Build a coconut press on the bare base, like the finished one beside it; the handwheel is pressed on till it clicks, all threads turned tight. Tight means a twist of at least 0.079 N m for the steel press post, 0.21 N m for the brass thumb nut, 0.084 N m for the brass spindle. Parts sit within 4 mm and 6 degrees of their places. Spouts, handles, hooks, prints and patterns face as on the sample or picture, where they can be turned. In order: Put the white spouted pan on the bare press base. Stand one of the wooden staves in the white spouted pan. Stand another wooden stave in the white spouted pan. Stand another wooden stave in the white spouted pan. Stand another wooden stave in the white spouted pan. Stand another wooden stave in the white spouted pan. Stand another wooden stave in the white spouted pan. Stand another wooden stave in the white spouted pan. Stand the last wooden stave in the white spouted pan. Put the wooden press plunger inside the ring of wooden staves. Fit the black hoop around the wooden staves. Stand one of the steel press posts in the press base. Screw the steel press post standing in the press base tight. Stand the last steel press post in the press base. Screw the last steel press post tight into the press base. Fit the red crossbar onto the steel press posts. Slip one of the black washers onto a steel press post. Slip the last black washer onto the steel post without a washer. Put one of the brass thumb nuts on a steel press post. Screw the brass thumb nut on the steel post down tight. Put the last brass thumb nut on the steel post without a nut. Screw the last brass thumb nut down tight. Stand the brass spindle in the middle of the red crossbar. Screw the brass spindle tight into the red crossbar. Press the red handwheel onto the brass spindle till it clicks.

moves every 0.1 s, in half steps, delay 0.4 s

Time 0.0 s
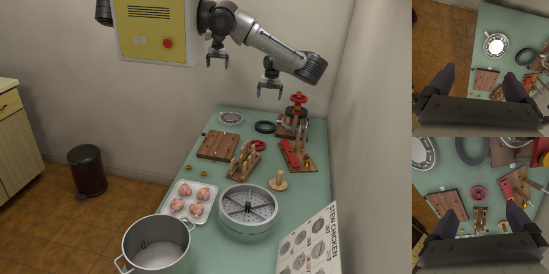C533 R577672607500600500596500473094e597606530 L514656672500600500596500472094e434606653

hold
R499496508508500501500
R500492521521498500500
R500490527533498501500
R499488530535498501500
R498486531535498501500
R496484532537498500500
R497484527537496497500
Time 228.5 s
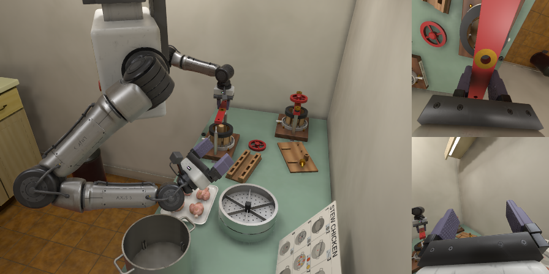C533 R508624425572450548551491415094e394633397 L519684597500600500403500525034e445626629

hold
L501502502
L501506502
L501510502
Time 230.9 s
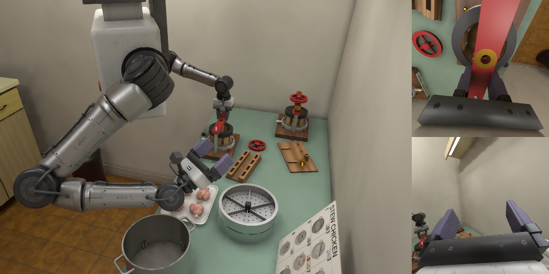C533 R508625426572450548551491415094e394633397 L519696596500600500404500528034e446631626

hold
L500500500500500500510
L500500500500500500509
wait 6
L500478500
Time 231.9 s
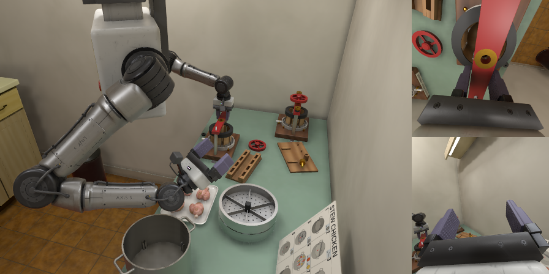C533 R508624426572450548551491415094e394633397 L519696596500600500404500528043e446631626

L501454502
L501426502
L500412500500498500500
L492436507500486500500
L485474513498474501500
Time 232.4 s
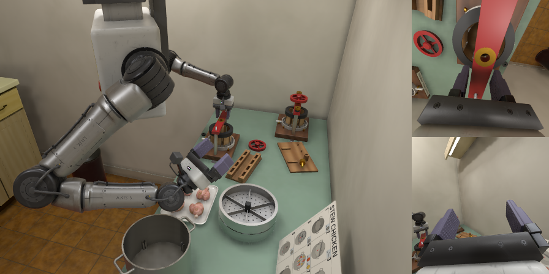C533 R508624425572450548551491415094e394633397 L520691596500600500404500528043e446629627

L479500516498468501500
L480512517500464500500
L480516517500464500500
L479518518500464500500
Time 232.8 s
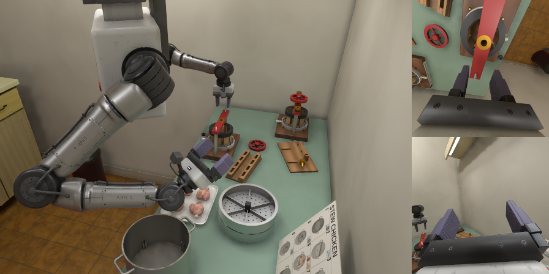C533 R508625426572450548551491415094e394633397 L518678597500600500402500518043e444623631

L479520518500464500500
L479522518500464500500
L480524517500464500500
L480524517500464500500
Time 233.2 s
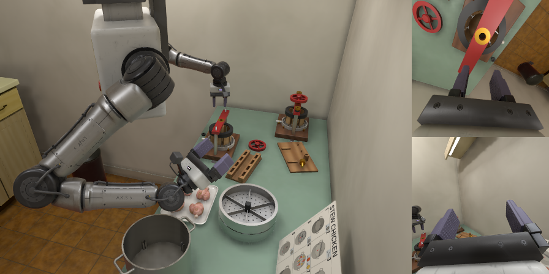C533 R508624426572450548551491415094e394633397 L513681601500600500400500491043e439622632

L479524518500464500500
L479526518500464500500
L479528518500464500500
L480530517500464500500
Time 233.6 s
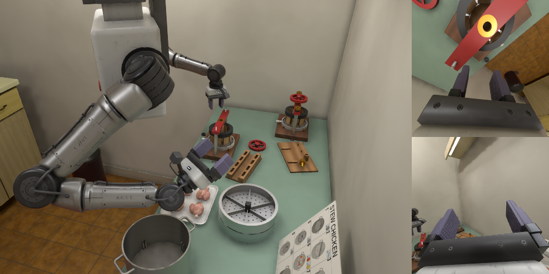C533 R508624426572450548551491415094e394633397 L509686605500600500407500464043e434622632

L480532517500464500500
L480532517500464500500
L479534518500466500500
L479538518500466500500
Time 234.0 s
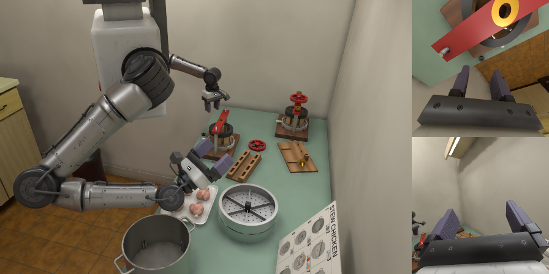C533 R508624426572450548551491415094e394633397 L504692609500600500420500440043e429623632

L480542517500464500500
L481546514500464500500
L479556516500464500500
L479568518500466500500
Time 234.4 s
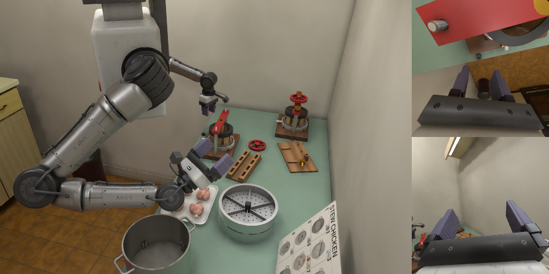C533 R508624426572450548551491415094e394633397 L500700613500600500440500420043e426624631

L485582513500474500500
L491590508500482500500
L495576504502490499500
L498554501
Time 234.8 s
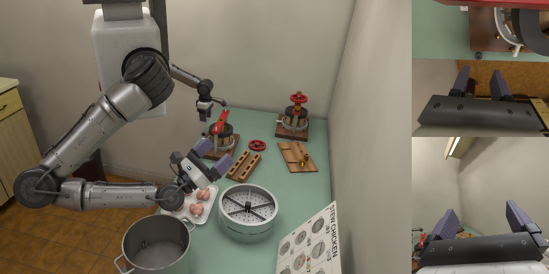C533 R508625426572450548551491415094e394633397 L495712617500600499463499407043e424629628

L498528501
hold
hold
hold
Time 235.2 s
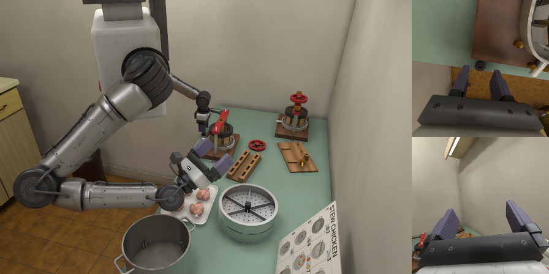C533 R508624426572450548551491415094e394633397 L494729618500600500472500404043e426638621

L502510499
L502522499
L502524499
L500518500
L500510503
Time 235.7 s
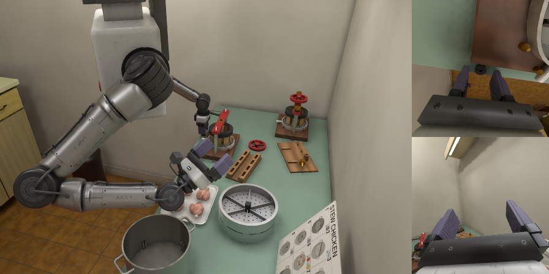C533 R508624426572450548551491415094e394633397 L494730618500600500472500404043e426639621

hold
hold
L500500500500500500460
L500500500500500500460
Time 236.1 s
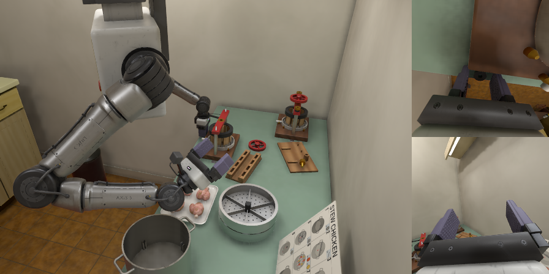C533 R508624426572450548551491415094e394633397 L494735618500600500472500404043e427641619

L500500500500500500460
hold
L500500500500500500465
hold
hold
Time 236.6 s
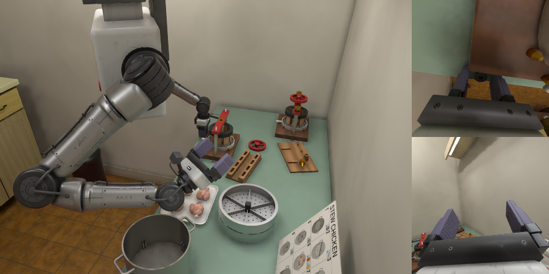C533 R508624426572450548551491415094e394633397 L494735618500600500472500404035e427641619

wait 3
L499476498
L500448500
L503420503
L507402499
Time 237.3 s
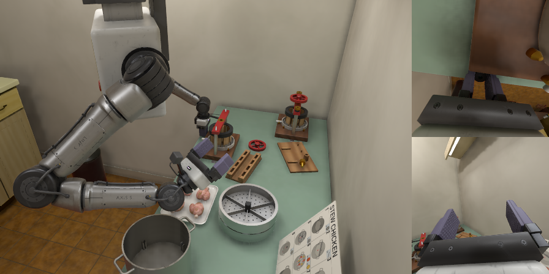C533 R508624426572450548551491415094e394633397 L494735618500600500472500404023e427641619

L519396494498500501500
L532398491
L548402485
L559408483
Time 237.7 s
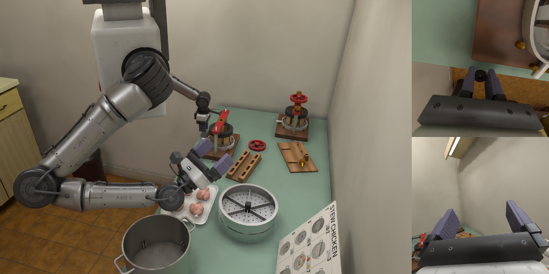C533 R508624426572450548551491415094e394633397 L495721618501600500472501404023e424632625

L568416481
L574422478
L580432476
L578448477
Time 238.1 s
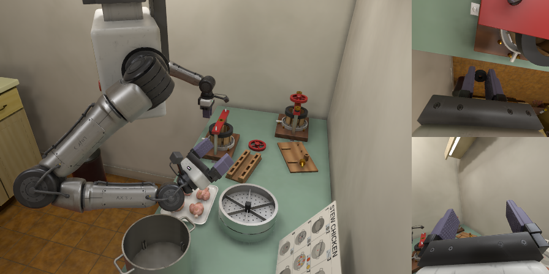C533 R508625426572450548551491415094e394633397 L503699616500600500472500404023e428627629

L552488484
L519526494
L500528500
hold
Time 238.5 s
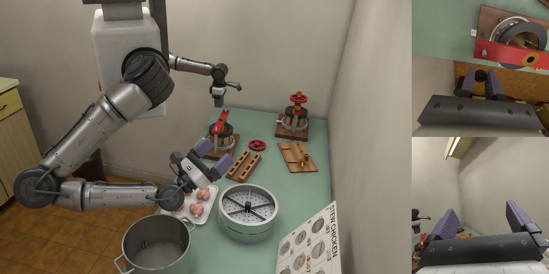C533 R508624426572450548551491414094e394633397 L519683611500600500472500404023e441629627

hold
hold
L499502498
L502506499
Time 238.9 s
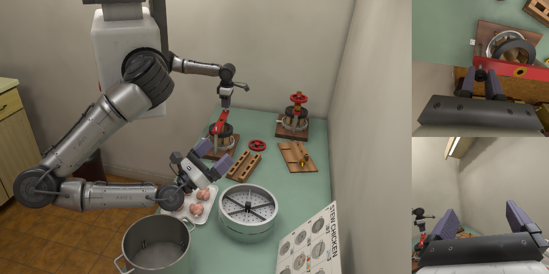C533 R508624425572450548551491415094e394633397 L524686610500600500472500404023e444632625

L502510499
L500512500
L500512500
L500510500
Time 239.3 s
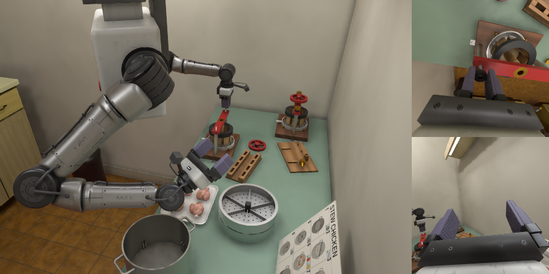C533 R508624426572450548551491415094e394633397 L524686609500600500472500404023e444632625

L500510500
L500512500
L500512500
L500512500
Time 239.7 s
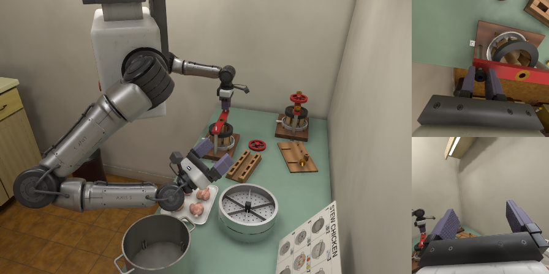C533 R508624426572450548551491415094e394633397 L524689609500600500472500404023e444633625

L500510500
L500510500
L500508500
hold
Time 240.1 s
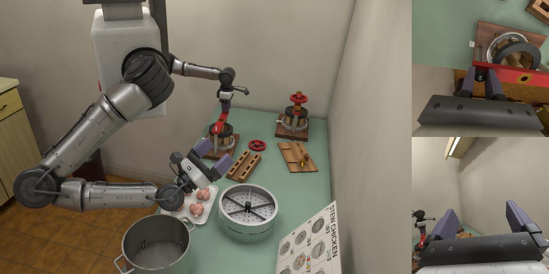C533 R508624426572450548551491415094e394633397 L524691609500600500472500404023e444634624

hold
L500502500500500500510
hold
hold
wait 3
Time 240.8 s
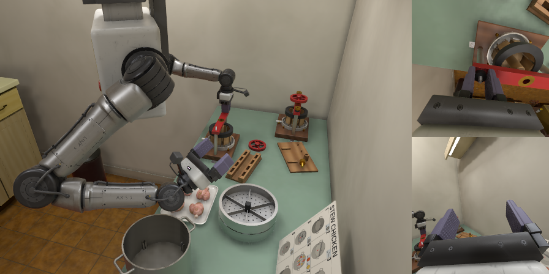C533 R508625426572450548551491415094e394633397 L524693609500600500472500404023e444634624

L500500500
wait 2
L500476500
L502452496500502500510
L504442478500508500500
L508450451500518500500
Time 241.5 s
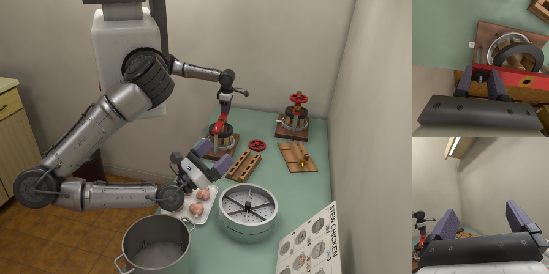C533 R508624426572450548551491415094e394633397 L524693609500600500472500404033e444634623

L513478420500528500500
L517506401500534500500
L519520394500536500500
L519524394500538500500
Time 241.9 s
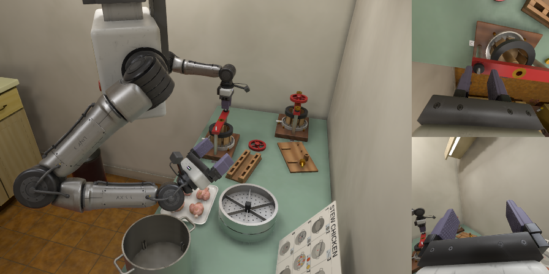C533 R508625426572450548551491415094e394633397 L524683606500600500467500405033e446632625

L519526394500538500500
L519530394500536500500
L517532395500536500500
L517534395498538501500
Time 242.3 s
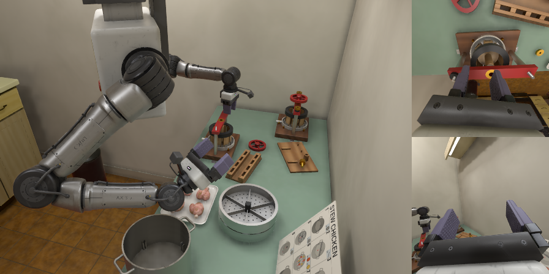C533 R508624426572450548551491415094e394633397 L528684584500600500444500417043e455639617

L517534398498536501500
L518536399500536500500
L515540399499536498500
L515542399499534498500
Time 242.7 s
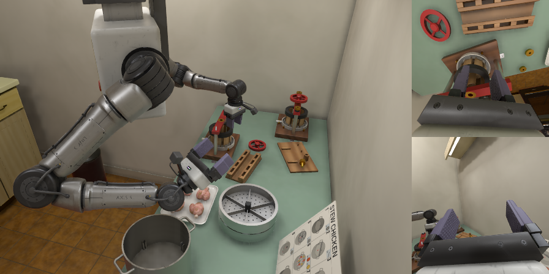C533 R508624426572450548551491414094e394633397 L532691561500600500423500436043e466646605

L517546401500534500500
L518548402500534500500
L516554406500534500500
L515560410500532500500
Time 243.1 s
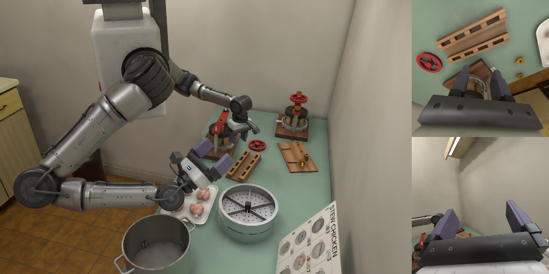C533 R508624426572450548551491414094e394633397 L536699539500600500408500460043e476651591

L514568416499530498500
L512572426499526498500
L506574449500518500500
L505564472500510500500
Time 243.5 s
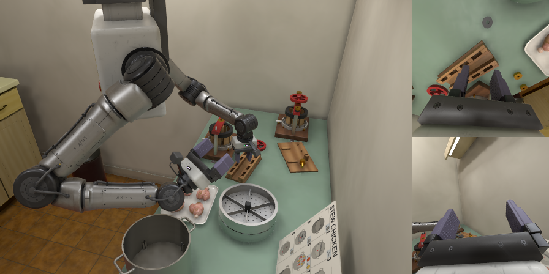C533 R508624426572450548551491414094e394633397 L539711517499600500401499485043e484653573

L502538490
L500512497
hold
hold
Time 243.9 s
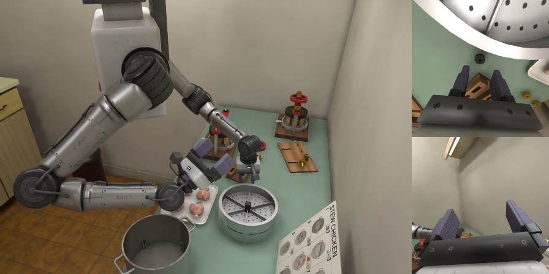C533 R508624425572450548551491414094e394633397 L542727503499600500400499502043e487654557

L500512500
L503522500
L502522499
L502518499
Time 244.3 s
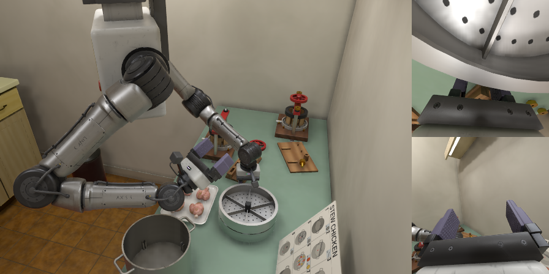C533 R508624426572450548551491415094e394633397 L542730503500600500400500503043e487655556

hold
hold
L500500500
L500500500500500500460
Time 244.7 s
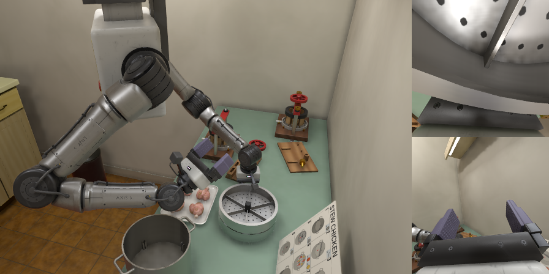C533 R508624426572450548551491415094e394633397 L542734502500600500400500503043e487655553

L500500500500500500460
L500500500500500500460
L500500500500500500461
hold
hold
